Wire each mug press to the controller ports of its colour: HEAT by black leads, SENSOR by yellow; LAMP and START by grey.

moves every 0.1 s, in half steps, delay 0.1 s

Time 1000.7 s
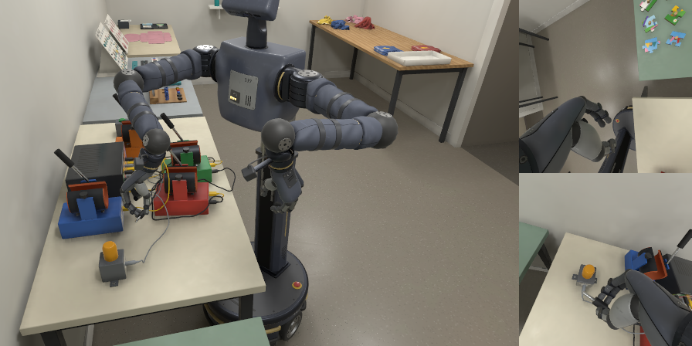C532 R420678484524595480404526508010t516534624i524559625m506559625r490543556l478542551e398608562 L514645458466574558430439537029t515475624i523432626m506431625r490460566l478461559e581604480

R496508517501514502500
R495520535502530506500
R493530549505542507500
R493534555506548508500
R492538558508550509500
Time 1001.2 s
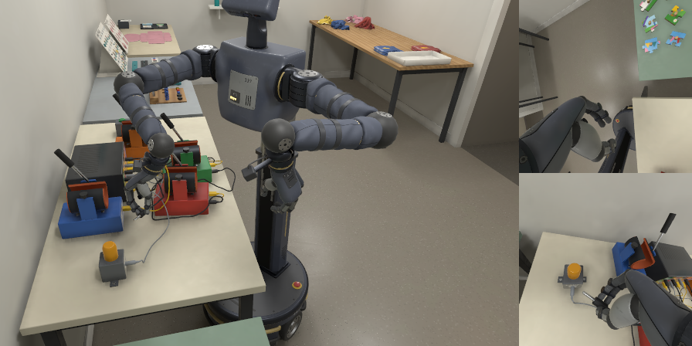C532 R419682492515596478407522531010t516534624i524559625m506559625r490543556l478542551e398610562 L514645458466574558430439537029t515475624i523432626m506431625r490460566l478461559e581604480

R493538560508552508500
R492538558508552508500
R492540556509552507500
R495542554511552504500
R497544554511550504500
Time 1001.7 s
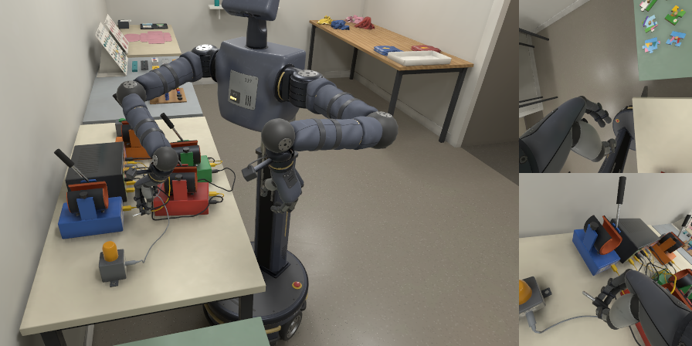C532 R416693508498598482432512572010t516534624i524559625m506559625r490543556l478542551e399618563 L514645458466574558430439537029t515475624i523432626m506431625r490460566l478461559e581604480

R495546554511546504500
R495550554510540502500
R497554554509536500500
R500554550509532500500
R501544539507526501500
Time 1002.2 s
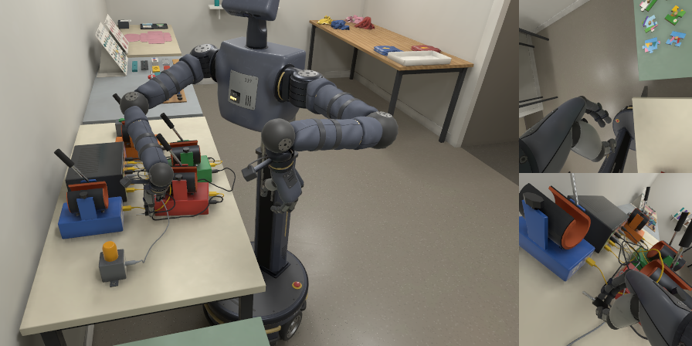C532 R415707522491599493465503593010t516534624i524559625m506558625r490543556l478542551e399628566 L514645457466574558430439537029t515475624i523432626m506431625r490460566l478461559e581604480

R501532528504518500500
R500516515
R500504504502502499500
R500500500
hold
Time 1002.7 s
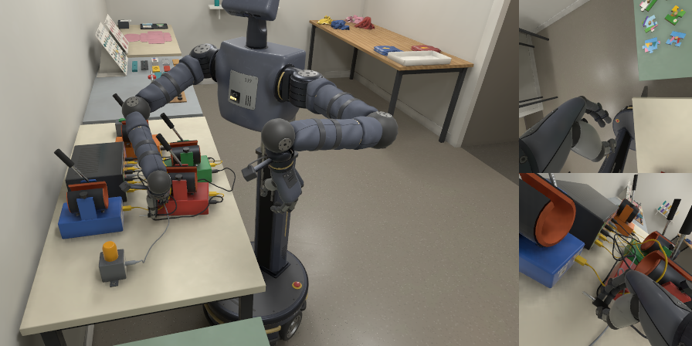C532 R415713527490599498475500597010t516534624i524559625m506558625r490543556l478542551e399633568 L514645458466574558430439537029t515475624i523432626m506431625r490460566l478461559e581604480

R498500501
R485498500
R468498501500498500500
R454502505500496500500
R449508509499494498500t502524491
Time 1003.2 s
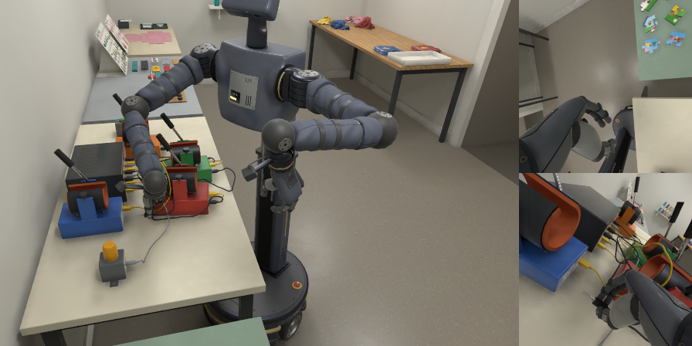C532 R411713528490599498474500597010t516534624i524559625m506558625r490543556l478542551e398633569 L514645457466574558430439537029t515475624i523432626m506431625r490460566l478461559e581604480

R457518516499494498500
R468524521
R474520516500498500500
R478510505498498501500
R485504500
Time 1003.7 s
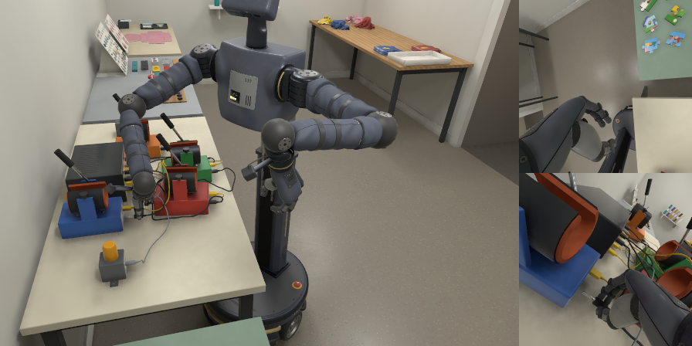C532 R401717531491600497471500596009t516534624i524559625m506559625r490543556l478542551e394633574 L514645458466574558430439537029t515475624i523432626m506431625r490460566l478461559e581604480

R491500500
R490500498
R488500497
hold
hold
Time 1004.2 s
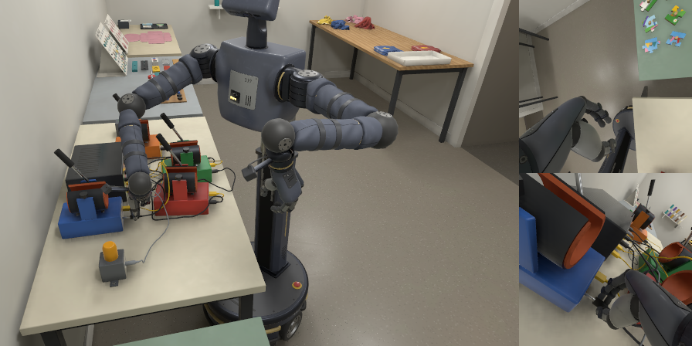C532 R398718531491600496470501596009t516534624i524559625m506559625r490543556l478542551e394633574 L514645458466574558430439537029t515475624i523432626m506431625r490460566l478461559e581604480

hold
hold
R493498499t502527489i498487496m499487494
R488498497t503530487i497486495m499485493
R485500496t503531486i497485494m499485492
R486500497
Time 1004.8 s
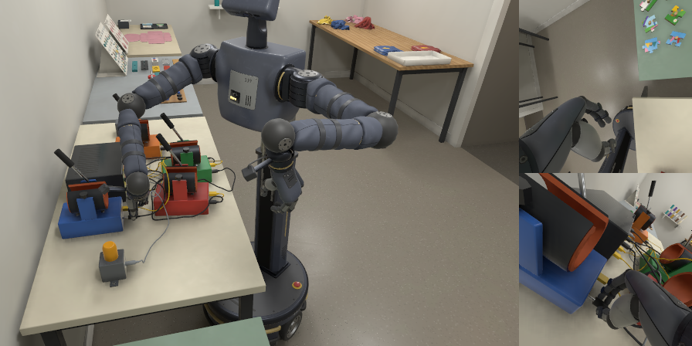C532 R396717530491600497470501595009t516534624i524559625m506558626r490543556l478542551e393632574 L514645458466574558430439537029t515475624i523432626m506431625r490460566l478461559e581604480

R481500497
R479500496500502500500
R478502494500504500500
R480502494501504502500
R475500493
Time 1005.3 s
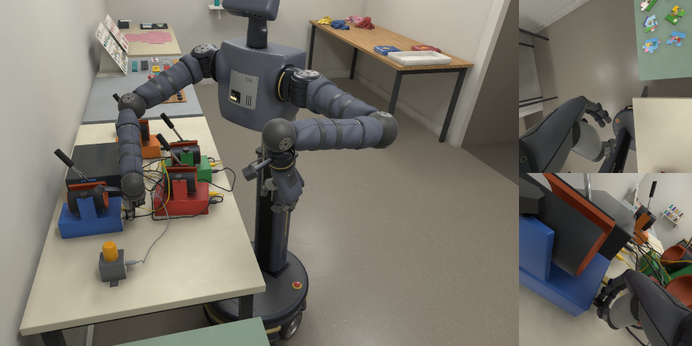C532 R394717530492600497472501596009t514534624i523559625m505558625r490543556l478542551e394632574 L514645458466574558431439537029t515475624i523432626m506431625r490460566l478461559e581604480

R471500493499504503500
hold
R478502494
R481502495499500503500
hold
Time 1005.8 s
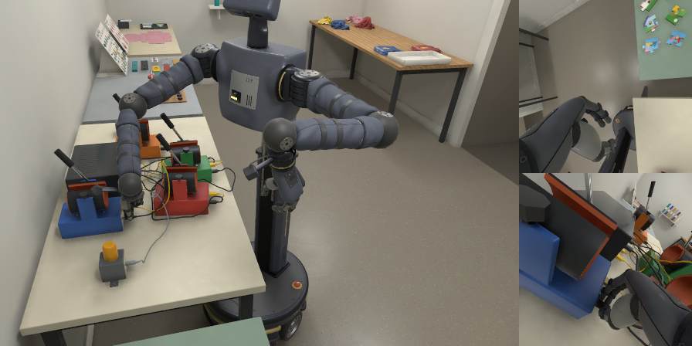C532 R392717529492600497473500596008t510535624i523558625m505558625r490543556l478542551e394632573 L514645458466574558431439537029t515475624i523432626m506431625r490460566l478461559e581604480

R481504495
hold
Rt506524491i498490496m500488495
R488504498499496503500t502508498i499496499m500496499
R496504500499494503500t500499500i500501500m500501500
R498504501t501498500i501502500m500502500
R498504501500498500500t501497500i501503500m500503500
R500502500t501497500i500504500m500504500
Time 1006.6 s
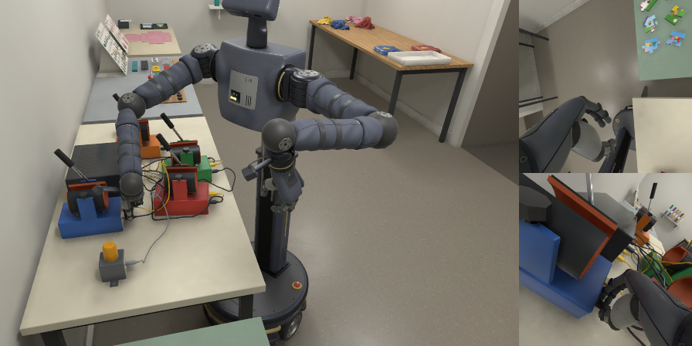C532 R392717529491600497471500596013t509532624i523560625m505560626r490543556l478542551e394632574 L514645458466574558430439537029t515475624i523432626m506431625r490460566l478461559e581604480

R504500500t503494500i500508500m500507500r500498504l500498504
R514500503500506500500t504495500i500505500m501505500r500499504l500499503
R524502505500514500500t503497500r500498507l501498506
R532502508500522500500t502500500l500500503
R537502510501530502500t501506500i500497500m501495499r500499506l501499505
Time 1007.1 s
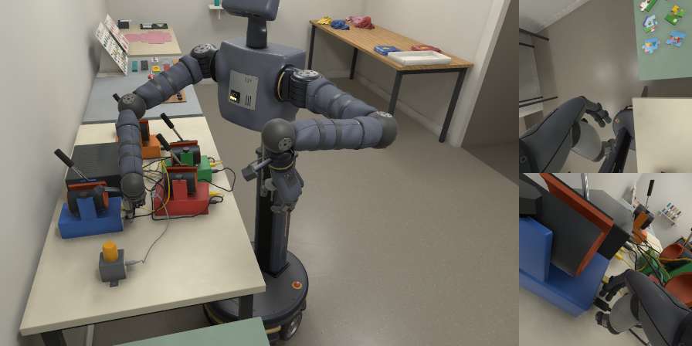C532 R394718530491600497475500597026t514526624i523567625m506567626r490541560l478540554e394633574 L514645458466574558430439537029t515475624i523432626m506431625r490460566l478461559e581604480

R532502508501534502500t501506500i500496500m500494499
R522502506500532500500t501505500i500496500m500494500
R508502503500520500500t500504500i500496500m500495500
R498500501t500504500i500496500m500496500
Rt500504500i500496500m500495500
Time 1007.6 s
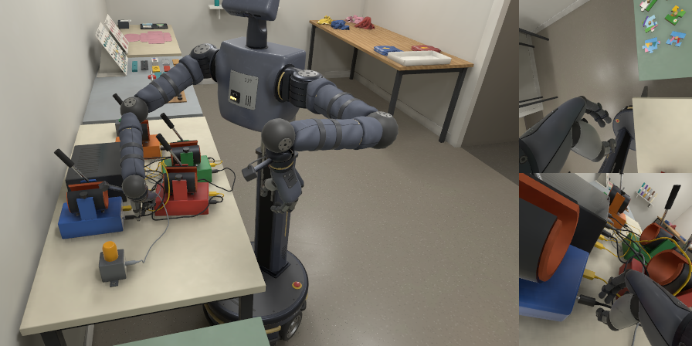C532 R401718531489599500501500600014t515532624i523563625m506560625r490540566l479539559e396636574 L514645457466574558430439537029t515475624i523432626m506431625r490460566l478461559e581604480

R497500499t500504500i500495500m500495500
R497500499t500504500i500495500m500495500
R495500498t500505500i500495500m500495500
R490500498t500505500i500495500m500494500
R486500497t500501500i500495500m500493499
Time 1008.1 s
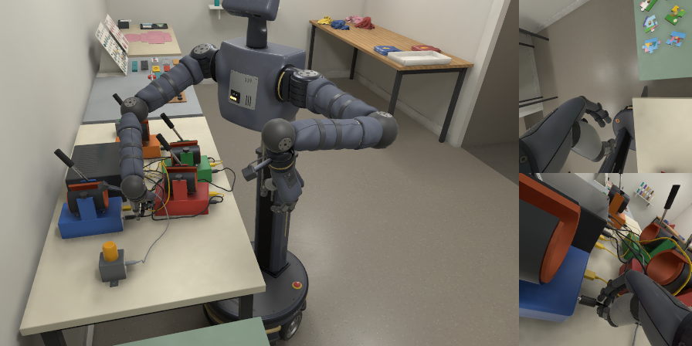C532 R401718531490599500501500600003t515537625i524555625m506555626r490540566l479539559e396636573 L514645458466574558430439537029t515475624i523432626m506431625r490460566l478461559e581604480

R481500497498500501500m500498498
R476500495t502513496i499495498m499493496r500500499
R473500494t503522492i498491496m499489494r500500497l500500497
R471500493t505528489i497488495m499485493
R466500493r500500497
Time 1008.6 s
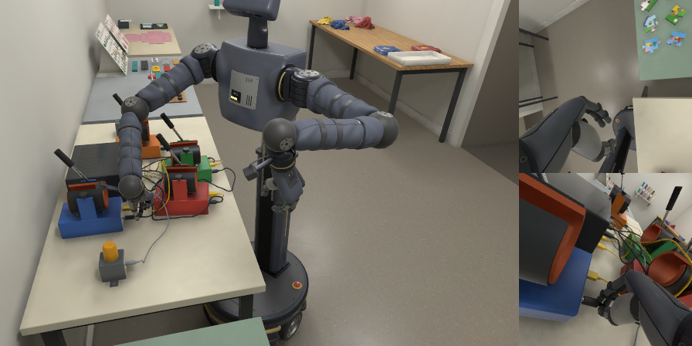C532 R399718531490600500501500600000t513538625i524554626m507554626r490540564l479539558e396635573 L514645458466574558431439537029t515475624i523432626m506431625r490460566l478461559e581604480

R469502494r500500497l501501498
Rl501501498
Rr500500497l501501498
R481502497r500500497l500500498
R487502499l500500498
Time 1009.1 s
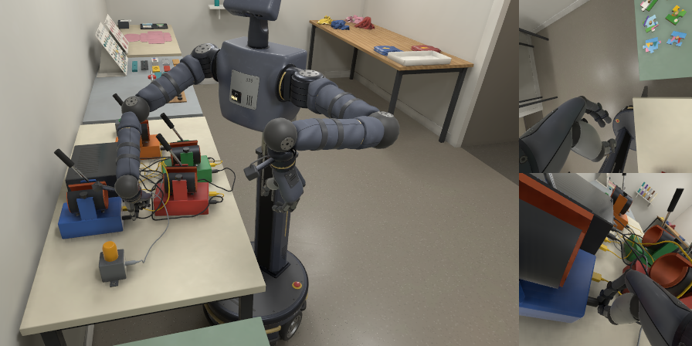C532 R397718530490600500501500600000t514539625i524554626m509553627r491540561l479540555e396635573 L515645458466574558431438537029t515475624i523432626m506431625r490460566l478461559e581604480

Rr500501497l500500498
R487502499l500501498
Rr499501498
Rr499501499
R488502498l500501499
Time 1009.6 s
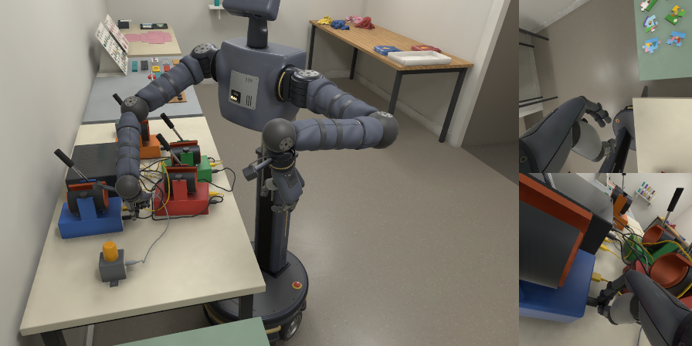C532 R397718530490600500501500600000t514539625i524554626m509553627r490541556l479541551e396635573 L514645458466574558431439537029t515475624i523432626m506431625r490460566l478461559e581604480

R496502500t503517493i498494496m497492495r500500501l500500501
R503502503t502501498i500505499m497504498r500499506l501497503
R505502502t501489500i501513500m498512499l501498507
R505500502t502487500i501514500m498513499
Rt501486500i500510500m499511500r500500502l500500504
R503496501t500494500i499503500m500504500r500500502 L503500501
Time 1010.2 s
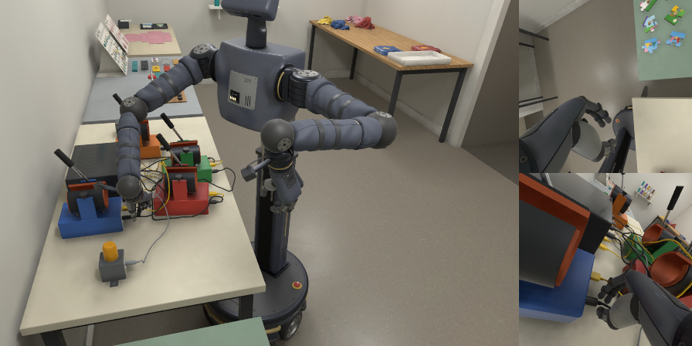C532 R398718530489599500501500600017t515531624i525564626m506563625r490540562l479539557e396635573 L513645457466574558430439537029t515475624i523432626m506431625r490460566l478461559e581604480

Rt500499500r500500502l500500502
Rr500500502l500500501 L500500500
Rr500500502
hold
R501498502500498500500
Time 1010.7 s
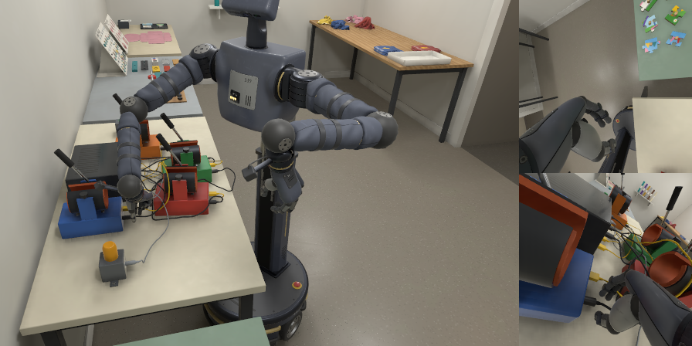C532 R398718531489599500501500600026t515526624i524567625m506568625r490540565l479539559e396635573 L514645457466574558430439537029t515475624i523432626m506431625r490460566l478461559e581604480

R503490501500488500500
R503478501497476499500 L498500501
R506464499496464500500
R506456499496456500500
R506452499495456498500
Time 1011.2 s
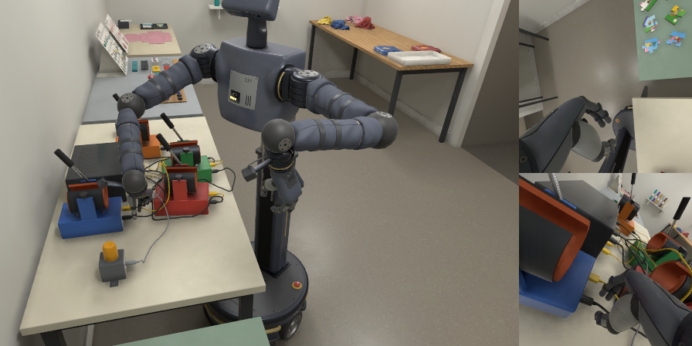C532 R399712530490599495480503598026t515526624i524567625m506568625r490540566l479539559e391630575 L514645457466574558430439537029t515475624i523432626m506431625r490460566l478461559e581604480

R506448499495466498500
R506436498490498498500e475450513
R506426498487530495500e476448515
R504420498485544496500e476456521
R503420497485548496500e477452523
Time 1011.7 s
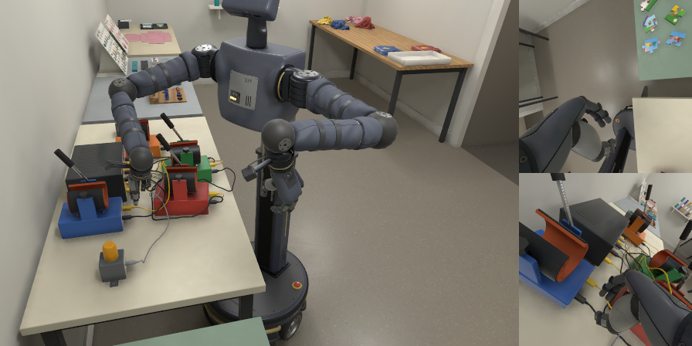C532 R401697530492599487472511595026t515526624i524567625m506568625r490540566l479539559e386620579 L514645457466574558430439537029t515475624i523432626m506431625r490460566l478461559e581604480

R503424497486548497500e482450519
R503428497487544499500e484458522
R504442498489534500500e487472521
R502462499492522501500e492484512 Le502502499
R499480498496510500500e496492506
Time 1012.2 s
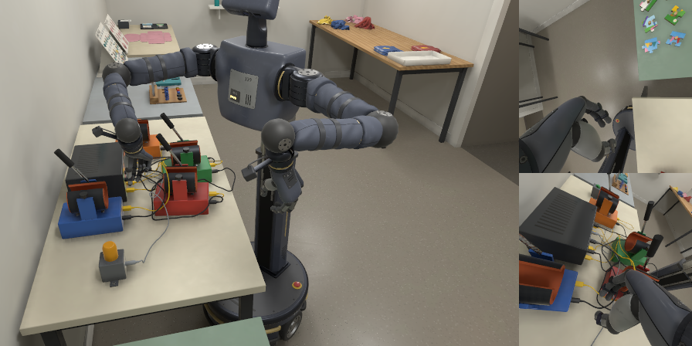C532 R401678529487597478512524596026t515526624i524567625m506568625r490540566l479539559e381609585 L514645458466574558430439537029t515475624i523432626m506431625r490460566l478461559e581603480

Re497494503
R500500500
R500500500500500500500
R500498500
B500500496
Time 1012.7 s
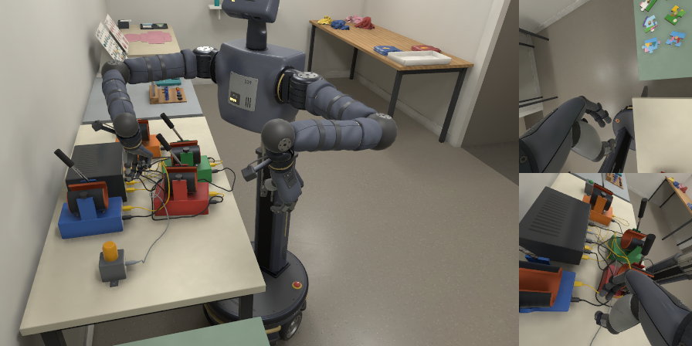C532 R401675528486596477516526595026t515526624i524567625m506568625r490540566l479539559e380607585 L514645457466574558430439537029t515475624i523432626m506431625r490460566l478461559e581605480

B500500488
B500500477
B500500467
L496498502 B500500459
L496498502 B500500451
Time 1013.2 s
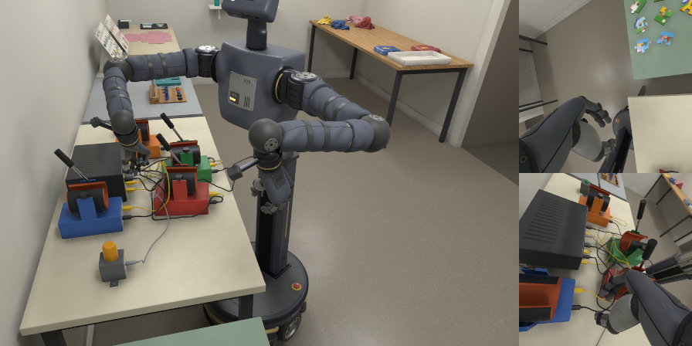C532 R397675535484596477522526594026t515526624i524567625m506568625r490540566l479539559e379607593 L505645457469574560433439541029t515475624i523432626m506431625r490460566l478461559e574605476

R499500503 B500500444
L498500501 B500500438
R499500503 B500500432
B500500427
R499500503500502500500 L499498503 B500500423
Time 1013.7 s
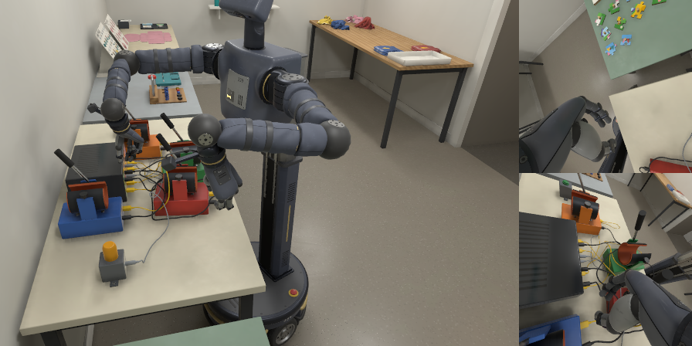C532 R384675564479596482544526586026t515526624i524567625m506568625r490540566l479539559e382607629 L470645463485574566445439556029t515475624i523432626m506431625r490460566l478461559e537605463

B500500421
B500500418
L501500502 B500500417
B500500418
B500500420
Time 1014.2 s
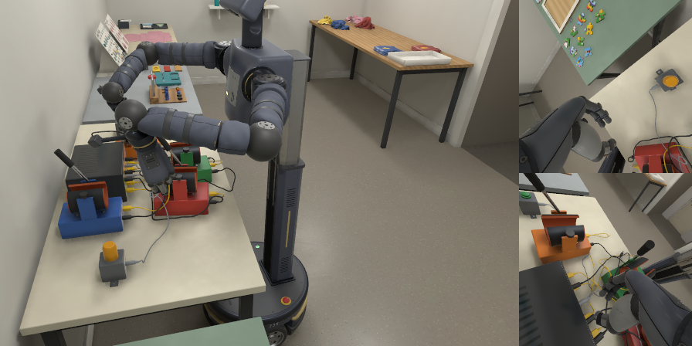C532 R379675599475596488566526570026t515526624i524567625m506568625r490540566l479539559e392607659 L434645479503574567462439569029t515475624i523432626m506431625r490460566l478461559e502605460

B500500422
B500500425
B500500430
B500500436
B500500443
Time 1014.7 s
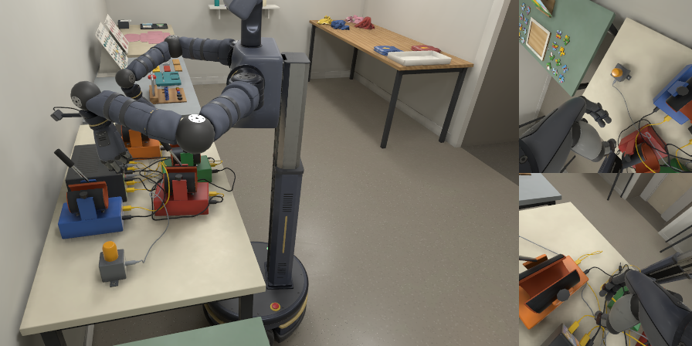C532 R384675637473596496583526549026t515526624i524567625m506568625r490540566l479539559e413607690 L402645505522574563483439577029t515475624i523432626m506431625r490460566l478461559e463605468

L501500497 B500500450
R501500497 B500500457
B500500466
L501500497 B500500475
R499498498 B500500484
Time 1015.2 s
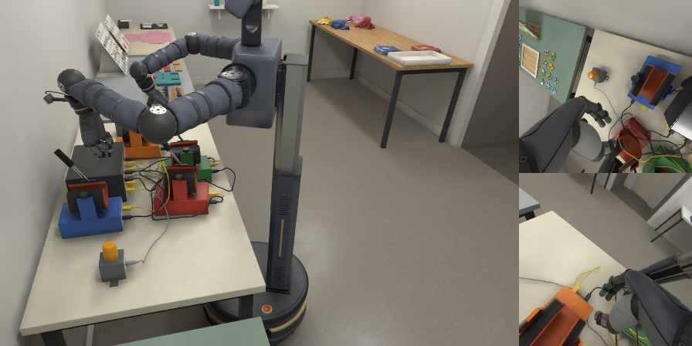C532 R392675658472596501591526533026t515526624i524567625m506568625r490540566l479539559e431607705 L386645526533574558498439579029t515475624i523432626m506431625r490460566l478461559e439605478

R498498496500498500500 L503500497
hold
hold
hold
hold
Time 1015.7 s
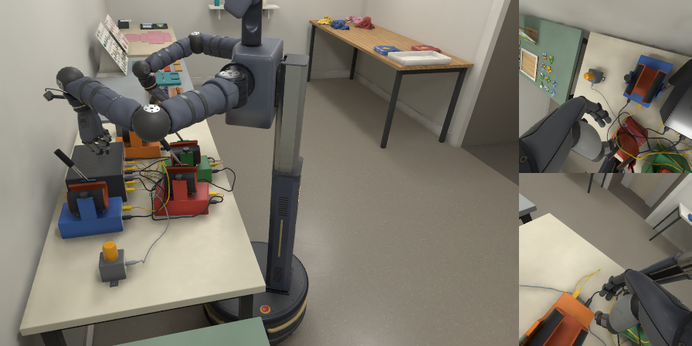C532 R393675661473596501591526531026t515526624i524567625m506568625r490540566l479539559e434607707 L385645529535574558500439579029t515475624i523432626m506431625r490460566l478461559e436605480

hold
R514508496500512496500
R529516492500526491500
R543524488500540485500
R549530487498548481500
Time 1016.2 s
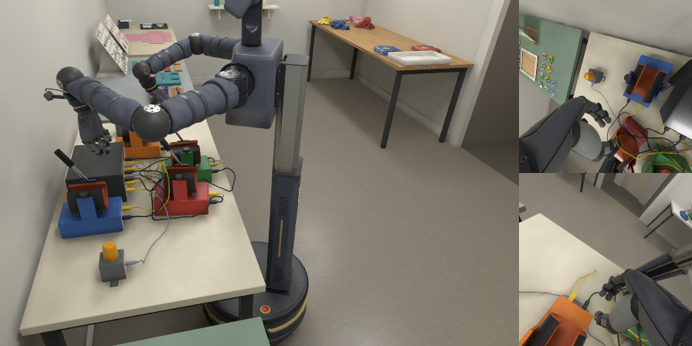C532 R396677660476597504595523523026t515526624i524567625m506568625r490540566l479539559e434609707 L385645529535574558500439579029t515475624i523432626m506431625r490460566l478461559e436605480

R552534488497550482500
R552536488495550483500
R555542487493550483500
R559548485491548484500
R563552484489546485500
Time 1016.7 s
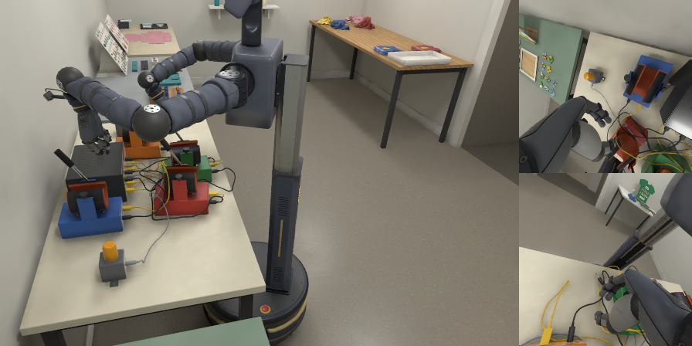C532 R411686657495600507597506477026t515526624i524567625m506568625r490540566l479539559e438617711 L385645529535574558500439579029t515475624i523432626m506431625r490460566l478461559e436605480

R563556484487544486500
R561560485485542487500
R557560486486540489500
R545548489488532492500
R530532494491522495500
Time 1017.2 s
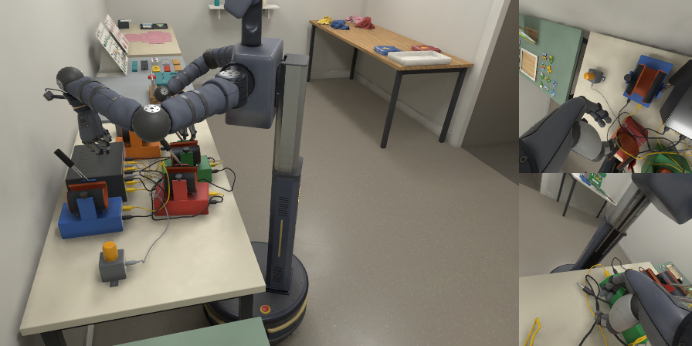C532 R428702652509599495580490440026t515526624i524567625m506568625r490540566l479539559e450629720 L385645529535574558500439579029t515475624i523432626m506431625r490460566l478461559e436605480

R515516495497512497500
hold
hold
hold
R516510506495502504500i500499500
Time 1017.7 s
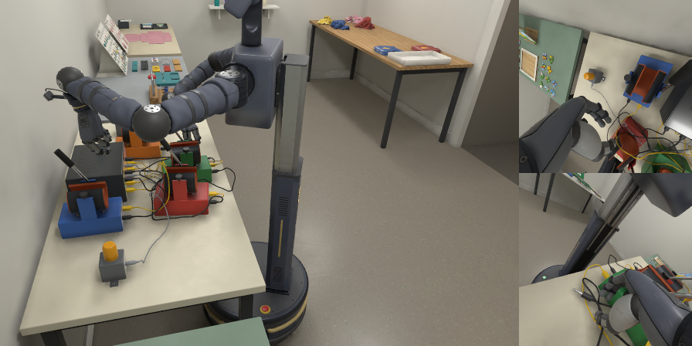C532 R432706651511599491573486433026t515526624i524567625m506568625r490540566l479539559e454632722 L385645529535574558500439579029t515475624i523432626m506431625r490460566l478461559e436605480

R535522511492502506500t500508498i500496499m500497499r500500499
R550528515490504507500t500502500i500499500m500498500r500500501
R552530519490504507500t500509498i499495499m500496499r500500499l500500499
R549532518491504504500t500497501i500501501m500501501r500500501l501500500
R542532512491504504500t500497501m500501501
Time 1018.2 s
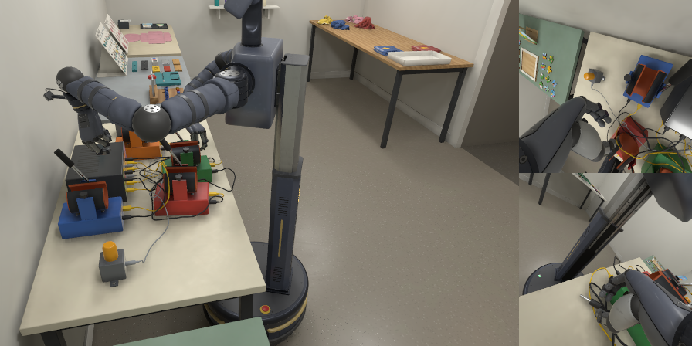C532 R442713654505598483571484432017t515532623i523563625m506564625r490540566l478539559e466634729 L385645529535574558500439579029t515475624i523432626m506431625r490460566l478461559e436605480

R527532506l500500501
R512532502i500501500
R501526497e492508492
R498520496e491506493
R499514494e493506494
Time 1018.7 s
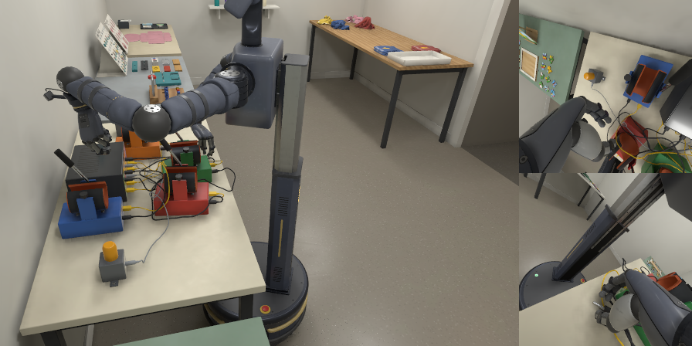C532 R447720655504598480570483431023t515528625i524566626m506566626r490540566l478539560e469636729 L385645529535574558500439579029t515475624i523432626m506431625r490460566l478461559e436605480

R504512489
R503508488
R502506488
R495504489
R491502489
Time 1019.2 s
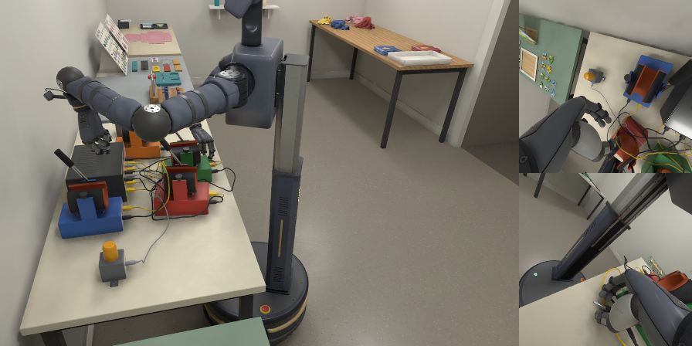C532 R447723652504598480570483431023t515528625i524566626m506566626r490540566l478539560e467638727 L385645529535574558500439579029t515475624i523432626m506431625r490460566l478461559e436605480

R488500488
R488500488m500500499
R488498488
R488498488t499500500
R489500490
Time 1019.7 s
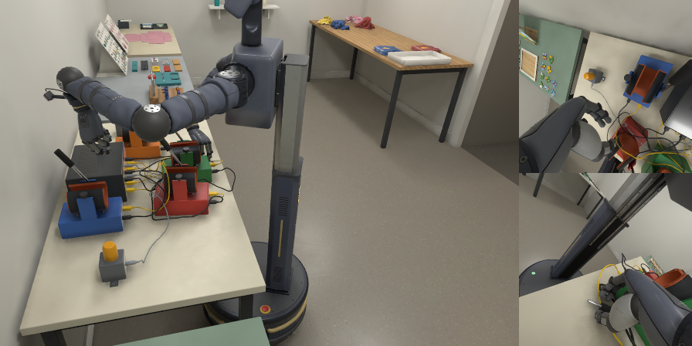C532 R444723649504598480570483431023t515528625i524566626m506565625r490540566l478539560e464639725 L385645529535574558500439579029t515475624i523432626m506431625r490460566l478461559e436605480

R490500491
Rm500500501
hold
hold
R497500497501494502500
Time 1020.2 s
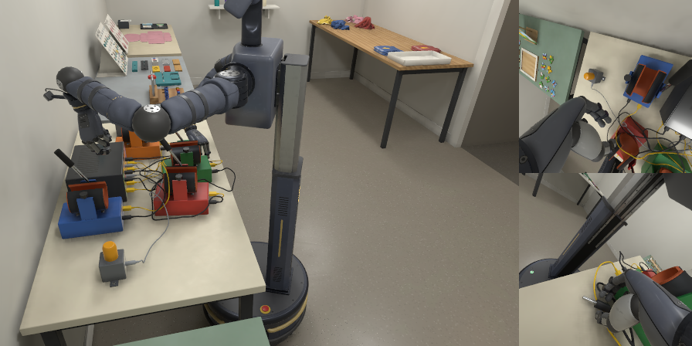C532 R442723648504598480570483431023t515528625i524565626m506566625r490540566l478539560e462640724 L385645529535574558500439579029t515475624i523432626m506431625r490460566l478461559e436605480

R493502494503486503500
R491502493503482503500
R491502495504484500500
R494500496503490501500i500500499
R499500498
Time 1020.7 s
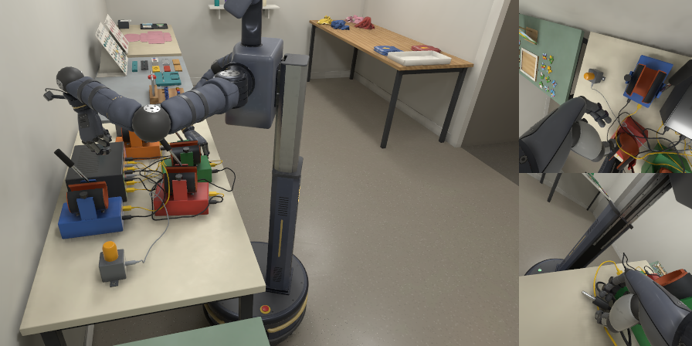C532 R441724646505598483578486440022t515528625i524565626m506565625r490540566l478539560e457640720 L385645529535574558500439579029t515475624i523432626m506431625r490460566l478461559e436605480

hold
Rt500505500i500497501m500495500
Rt500506500
Ri500496501m500495500
Rt500505500i500494500m500494500
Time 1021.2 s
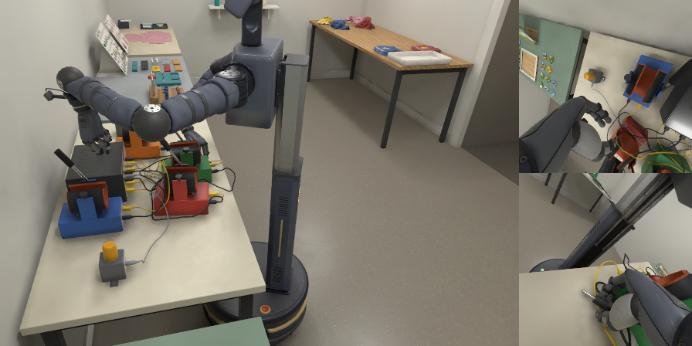C532 R441724646504598483579486440015t515532625i524563626m507561626r490540566l478539560e457640720 L385645529535574558500439579029t515475624i523432626m506431625r490460566l478461559e436605480

Rt500501500i500493500m500499500
Rt501506498i500496498m500497498r500500499
Rt502517495i499491497m499492496r500500497l501500498
Rt503525491i498488495m499488495
Rt503527490i497487495m499487495r500500497l501500497
